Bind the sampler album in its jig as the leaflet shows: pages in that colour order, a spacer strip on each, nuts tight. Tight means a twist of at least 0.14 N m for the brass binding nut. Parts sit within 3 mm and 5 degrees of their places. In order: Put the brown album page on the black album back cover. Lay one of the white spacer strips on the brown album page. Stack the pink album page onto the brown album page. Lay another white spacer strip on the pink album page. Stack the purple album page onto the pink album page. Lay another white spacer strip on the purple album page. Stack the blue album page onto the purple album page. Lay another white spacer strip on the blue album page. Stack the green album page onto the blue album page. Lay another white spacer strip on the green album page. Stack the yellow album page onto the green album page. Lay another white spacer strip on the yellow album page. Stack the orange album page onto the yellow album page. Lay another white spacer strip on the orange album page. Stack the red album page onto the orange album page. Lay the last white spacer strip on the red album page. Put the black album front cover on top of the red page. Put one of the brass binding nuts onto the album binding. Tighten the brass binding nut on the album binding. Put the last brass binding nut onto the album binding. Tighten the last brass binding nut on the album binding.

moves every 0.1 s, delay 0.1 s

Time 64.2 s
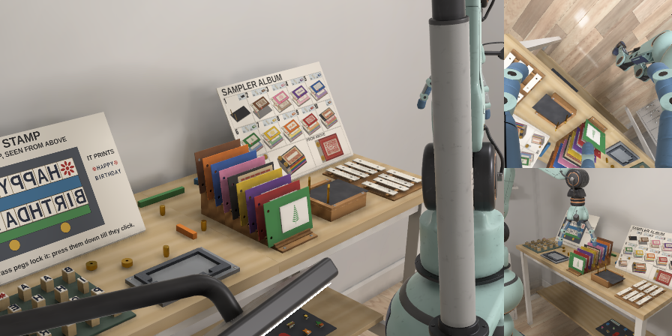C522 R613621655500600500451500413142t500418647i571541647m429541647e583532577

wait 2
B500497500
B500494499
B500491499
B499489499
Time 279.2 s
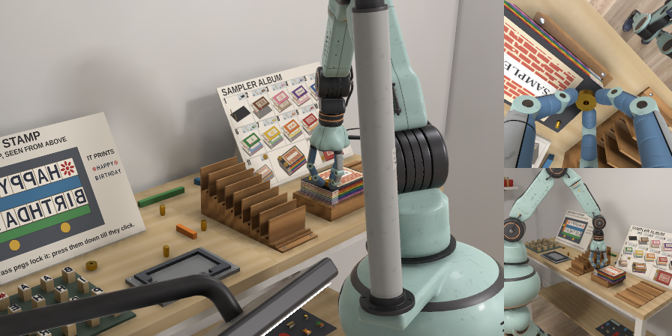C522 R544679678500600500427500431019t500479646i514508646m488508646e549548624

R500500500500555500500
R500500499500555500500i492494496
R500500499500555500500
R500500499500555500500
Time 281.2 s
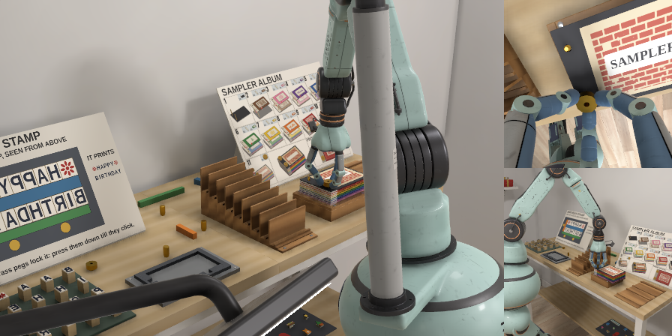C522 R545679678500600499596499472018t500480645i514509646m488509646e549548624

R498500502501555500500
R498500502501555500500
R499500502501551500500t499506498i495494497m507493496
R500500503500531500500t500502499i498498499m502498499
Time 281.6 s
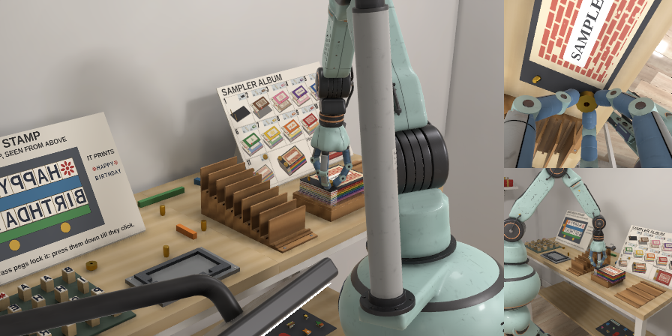C522 R544679677500600499535499406018t500480646i514509646m488509646e548548624

R500500503500511500500t500499500i501500500m499501500
Rt500497500i503501500m497501500
Rt500497500
Rt500498500
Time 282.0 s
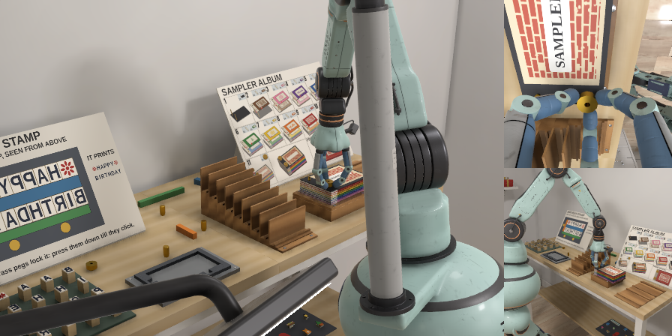C522 R544679678500600499526499403024t500478646i516510646m486511647e549548624

R500500500500496500500t500502500
R500500500500477500500
R500500500500456500500
R500500500500447500500
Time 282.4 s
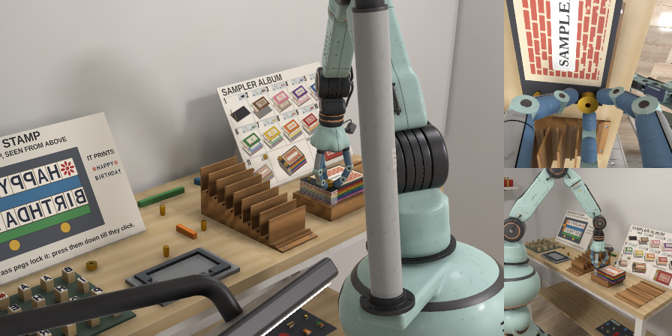C522 R544679678500600499549499413024t500479646i517510646m484511647e549548624

R500500500500446500500
R500500500500445500500
R500500500500445500500
R500500500500445501500
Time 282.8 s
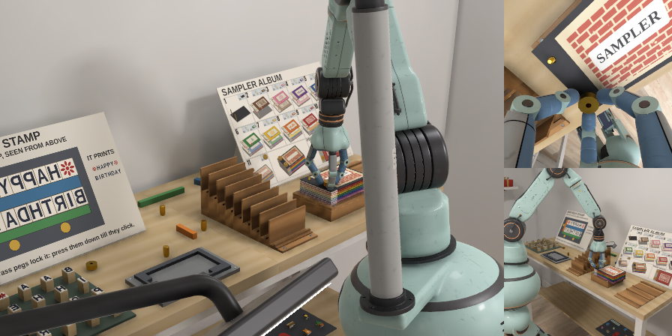C522 R544679678501600500598499478024t500479646i518510646m484510647e548548624

R500500500500446501500
R500500500500446500500
R500500501500446500500
R500500500500445500500m501501499
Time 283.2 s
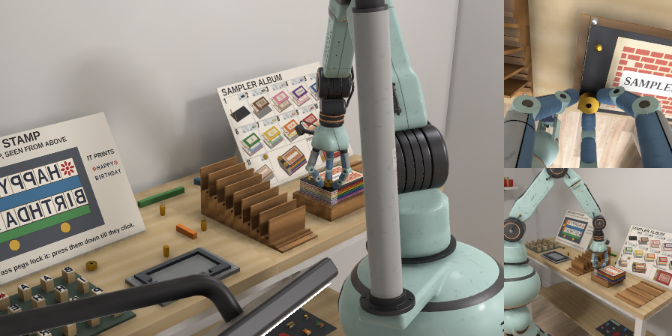C522 R544679678500600500582500557024t500479646i518510646m484511647e549548624

R500500500500446500500
R500500500500446500500m502501499
R500500500500445500500
R500500500500445500500m501499500
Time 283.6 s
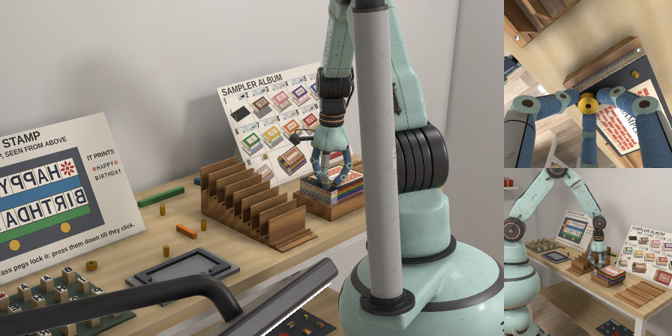C522 R545679678500600500513500599024t500479646i518510646m484512646e549548624

R500500500500445500500
R500500500500446500500
R500500500500446499500
R500500500500445499500
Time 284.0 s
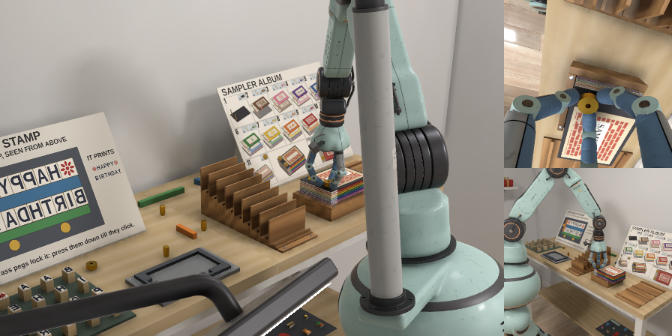C522 R545679678500600500435500576024t500479646i518510646m484511646e549548624

R499500500500445500500
R500500500500446500500m502499500
R500500500500446500500
R500500500500445500500m501500500
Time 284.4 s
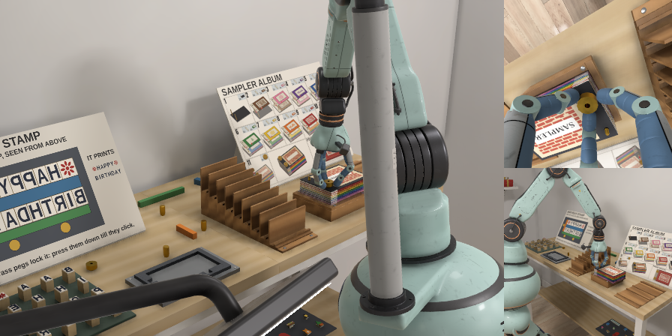C522 R545679678500600500400500503024t500479646i518510646m485511647e549548624

R500500500500445500500
R500500500500446500500
R500500500500446500500m500500499
R500500500500445500500
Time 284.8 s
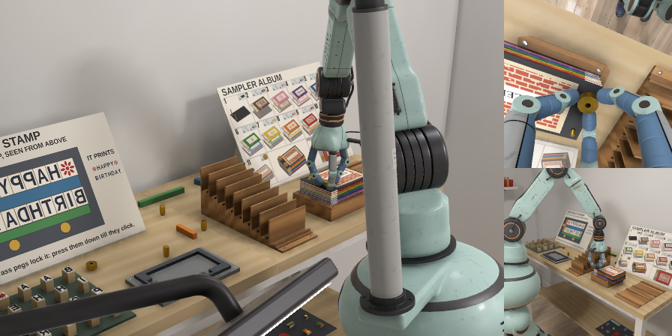C522 R544679678500600499431500428024t500479646i518510646m485511647e549548624

R500500500500449500500t500503501i496498500m499498500
R500500500501468500500m499499500
R500500500501489500500t500503500i501500500
R500500500500498500500t500501500i498498499m502499500
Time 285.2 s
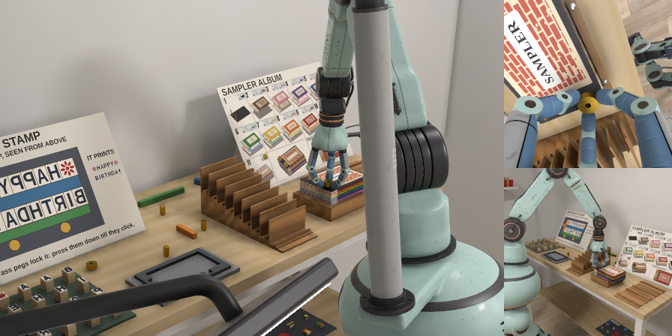C522 R545679678500600500483500401022t500481647i516511647m484510646e549548624

Rt500504498i494495497m506496498
Rt500507497i490493495m509494496
Rt500505497i492495496m507496496
R500500500500504500500
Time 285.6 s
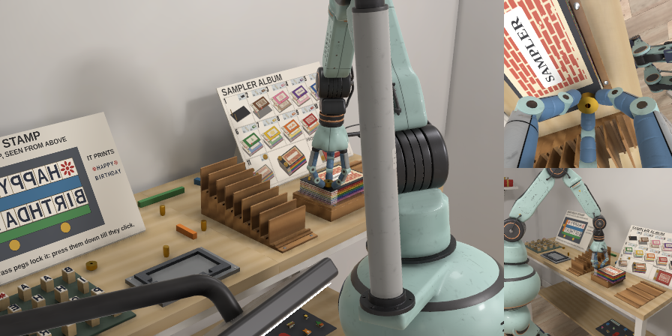C522 R545679678500600500484500401020t500482646i516509646m485509646e549548624

R500500501500523500500m506497497
R500500501500544500500t500505498
R500499500500553500500m506495497
R500500500500555500500t500506498i490495496m507494497
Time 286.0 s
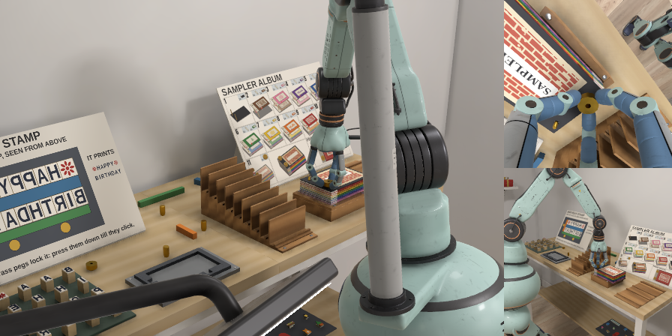C522 R544679678500600500435500424020t500482646i516509646m486510646e549548624

R500500500500555500500t500507497i489495495m508494496
R500500500500555500500m508493496
R500500500500555500500m508493495
R500500500500554500500
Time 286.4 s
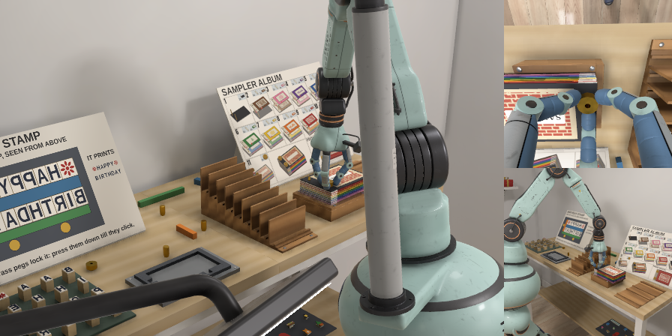C522 R544679678500600500400500499019t500482646i516509646m486509646e549548624

R500500500500554500500
R500500500500555500500
R500500500500555500500
R500500500500555501500
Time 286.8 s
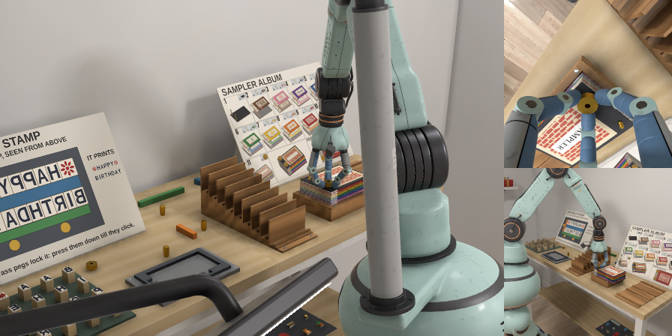C522 R544679678501600500432501574019t500482646i515509646m485509646e548548624

R500500500500554501500
R500500500500554500500
R500500500500555500500
R500500500500555500500
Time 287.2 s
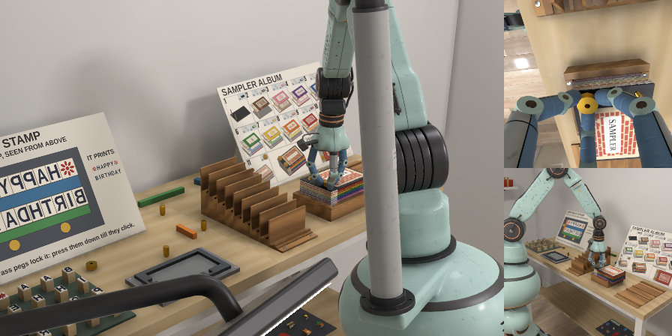C522 R545679678500600500508500600019t500482646i515509646m485509646e549548624

R500500500500555500500
R500500500500555500500
R500500500500555500500
R500500500500554500500
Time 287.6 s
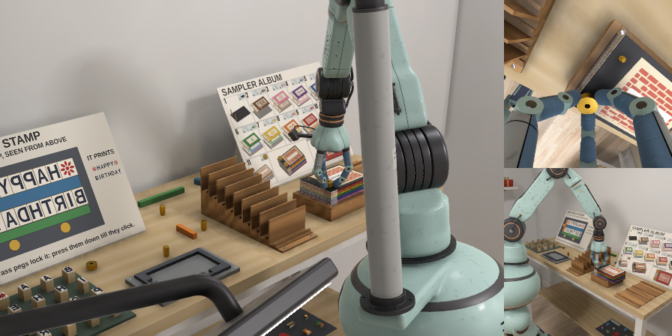C522 R545679678500600499586500551019t500482646i515509646m485509646e549548624

R500500500500554500500
R500500500500555500500
R499500500501555500500
R499500500501555500500
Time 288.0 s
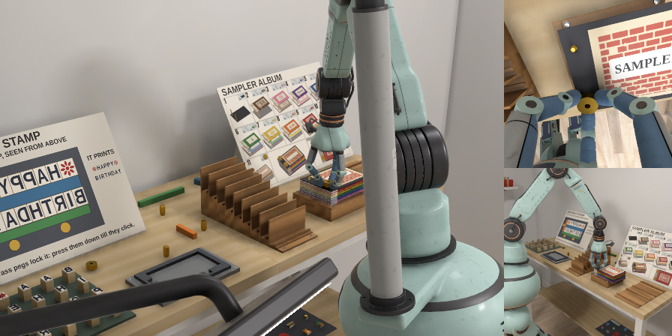C522 R545679678500600500598500480019t500482646i515509646m485509646e549548624

R500500500500554500500
R500500500500555500500
R499500500500555500500
R499500500500551500500t500505498i492496497m507495497
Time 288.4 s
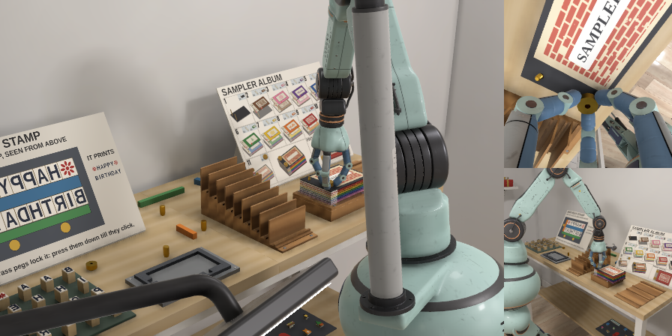C522 R545679678500600500552500414019t500482646i515509646m485509646e549548624

R500500501500532500500t500502499i497499499m502498499
R500500501500511500500t500499500i501500500m499500500
Rt500497500i503501500m497501500
Rt500496500i502501500
